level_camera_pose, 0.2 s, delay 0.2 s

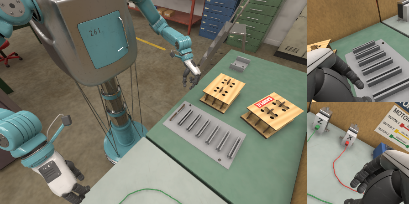R -215 470 112, 12 99 8, 56 0 -83, 23, tips 15 28 124, 21 65 126, 4 66 125. L 175 548 601, -21 92 -32, -79 3 62, 9, tips 15 -29 124, 16 -61 125, 6 -44 74. Base. Camera 1587, -2 74 67, 100 2 0
R446618278512599508556500417023t500500500i500500500m500500500 L544637400479592468421503562009t500500500i500500500m500500500 B500500500

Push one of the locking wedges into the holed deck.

Ri500499500 L544655401478592467420503560007t500498500i500498500
